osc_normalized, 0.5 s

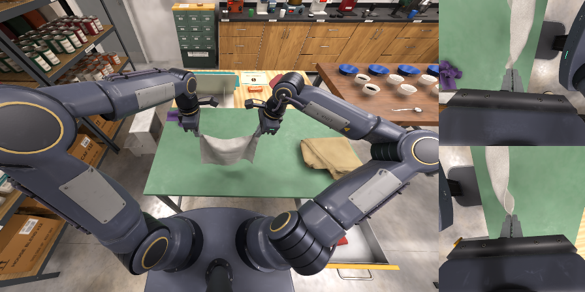R 430 -159 1129, 10 15 -98, 100 -1 10, 2. L 429 89 1131, 0 -8 -100, -100 0 0, 2. Base. Head 0 55. Camera 45 -1 1591, 57 0 -82, 0 -100 0

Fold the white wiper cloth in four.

[-0.019, -0.018, -0.023, 0.000, 0.000, 0.000, 1.00, -0.012, 0.022, -0.026, -0.013, 0.002, 0.002, 1.00, 0.000, 0.000, 0.000, 0.000, 0.000]
